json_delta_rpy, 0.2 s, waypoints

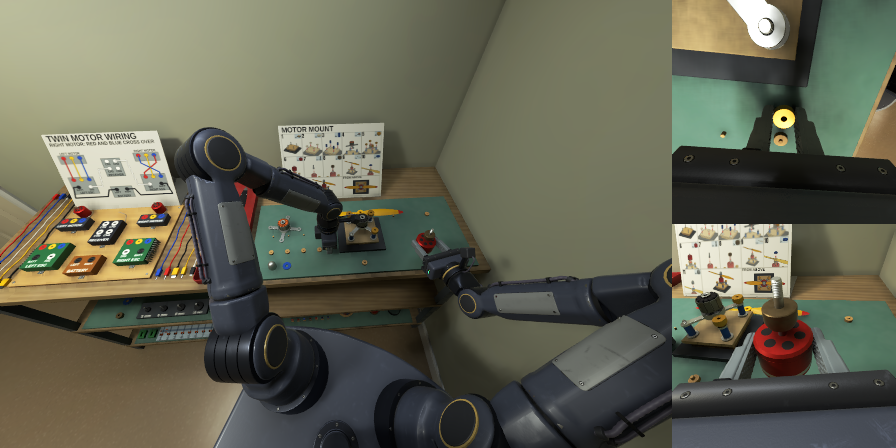R 504 -100 132, 78 57 -26, 59 -81 0, 57. L 443 199 28, 0 0 -100, -91 -42 0, 23. Base. Head 20 52. Camera 44 26 716, 58 21 -79, 35 -94 0

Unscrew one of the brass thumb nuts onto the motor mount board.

{"right": {"position": {"x": 0.0, "y": 0.0, "z": 0.5}, "rotation": {"roll": 0.0, "pitch": -0.1, "yaw": 0.0}, "grip": 0.43}, "left": {"position": {"x": 0.0, "y": -0.4, "z": -0.6}, "grip": 0.30}, "head": {"pan": -0.1, "tilt": 0.0}}
